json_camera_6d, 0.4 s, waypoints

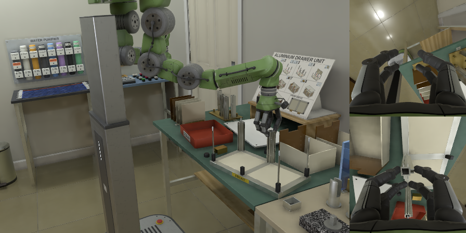R 368 58 1295, 5 96 29, -82 21 -54, 25, tips 18 -21 147, 18 20 147, -18 8 143, -18 -8 143. L -60 -264 2092, 6 95 30, 100 -4 -9, 40, tips 18 28 147, 18 -28 147, -18 -28 147, -18 27 146. Base. Camera 621, -6 -95 -30
{"right": {"position": [0.368, 0.058, 1.295], "rotation": [0.576, 0.211, -0.790, -0.816, 0.208, -0.539], "gripper": 0.025, "thumb": [0.018, -0.021, 0.147], "index": [0.018, 0.020, 0.147], "middle": [-0.018, 0.008, 0.143], "ring": [-0.018, -0.008, 0.143]}, "left": {"position": [-0.060, -0.264, 2.092], "rotation": [0.077, -0.307, 0.949, 0.995, -0.036, -0.093], "gripper": 0.040, "thumb": [0.018, 0.028, 0.147], "index": [0.018, -0.028, 0.147], "middle": [-0.018, -0.028, 0.147], "ring": [-0.018, 0.027, 0.146]}, "base": [0.000, 0.000, 0.000]}

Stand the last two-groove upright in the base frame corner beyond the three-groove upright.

{"right": {"position": [0.372, 0.031, 1.297], "rotation": [0.600, 0.208, -0.772, -0.799, 0.213, -0.563], "gripper": 0.038, "thumb": [0.018, -0.027, 0.147], "index": [0.018, 0.026, 0.147], "middle": [-0.018, 0.024, 0.146], "ring": [-0.018, -0.024, 0.146]}, "left": {"position": [-0.060, -0.264, 2.091], "rotation": [0.077, -0.307, 0.948, 0.995, -0.035, -0.093], "gripper": 0.039, "thumb": [0.018, 0.028, 0.146], "index": [0.018, -0.028, 0.146], "middle": [-0.018, -0.028, 0.146], "ring": [-0.018, 0.028, 0.146]}, "base": [0.000, 0.000, 0.000]}
